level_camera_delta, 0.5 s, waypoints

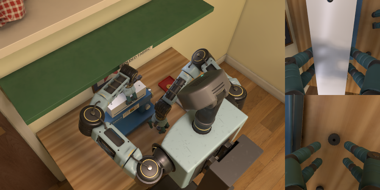R 88 1301 705, -7 100 4, 83 8 -56, 42, tips 19 -29 131, 19 29 131, -19 29 131, -19 -29 131. L -85 1099 777, -11 99 12, 64 16 -75, 52, tips 19 34 130, 19 -34 131, -19 -34 131, -19 34 131. Base. Camera 1349, 0 81 58, 100 0 0

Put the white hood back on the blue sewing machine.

R500500500t500500500i500500500m500500500r500500499 L501511500499499500485t500476494i500538486m500539485r500461485 B500501501
